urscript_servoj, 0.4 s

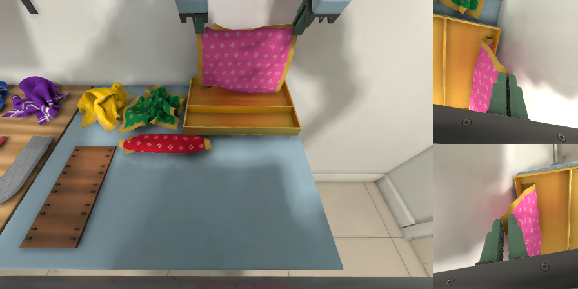R joints 145 32 -87 86 79 -85 -36, 677 -175 203, 50 1 -87, -87 0 -50, 8. L joints 146 13 -87 76 79 -86 -27, 672 37 206, 50 -1 -86, 86 1 50, 1. Torso joints 224. Base. Head 0 54. Camera 242 0 372, 58 0 -81, 0 -100 0
servoj([2.5246, 0.5667, -1.5150, 1.4988, 1.3869, -1.4834, -0.6368]) # right
rq_move(236) # right
servoj([2.5422, 0.2300, -1.5266, 1.3229, 1.3739, -1.5019, -0.4672]) # left
rq_move(252) # left
set_torso([0.224])
set_base([0.000, 0.000, 0.0000])
set_head([0.0017, 0.9498])

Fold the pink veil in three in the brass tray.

servoj([2.5487, 0.5980, -1.5215, 1.5779, 1.4302, -1.5146, -0.5900]) # right
rq_move(244) # right
servoj([2.5526, 0.2506, -1.5129, 1.3953, 1.4028, -1.5489, -0.4249]) # left
rq_move(255) # left
